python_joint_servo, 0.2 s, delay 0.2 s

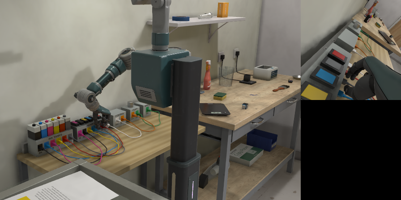R joints 86 5 -120 91 -99 99 2, 463 -19 64, 9 -4 -100, -3 -100 4, 17, tips 15 31 124, 24 62 125, 7 65 125, -10 41 65, -22 39 59. Torso joints 796. Base. Camera -877 1162 746, 62 -73 -29, -76 -65 2
arm.servo_j([1.508, 0.095, -2.091, 1.585, -1.734, 1.736, 0.035])
arm.gripper.move(0.017)
arm.move_thumb(0.015, 0.031, 0.124)
arm.move_index(0.024, 0.062, 0.125)
arm.move_middle(0.007, 0.065, 0.125)
arm.move_ring(-0.010, 0.041, 0.065)
arm.move_little(-0.022, 0.039, 0.059)
torso.move(0.796)
base.move(0.000, 0.000, 0.000)

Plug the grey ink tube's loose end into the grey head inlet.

arm.servo_j([1.474, -0.040, -1.988, 1.609, -1.712, 1.853, 0.124])
arm.gripper.move(0.015)
arm.move_middle(0.007, 0.062, 0.125)
arm.move_ring(-0.010, 0.040, 0.066)
arm.move_little(-0.021, 0.039, 0.059)
torso.move(0.798)
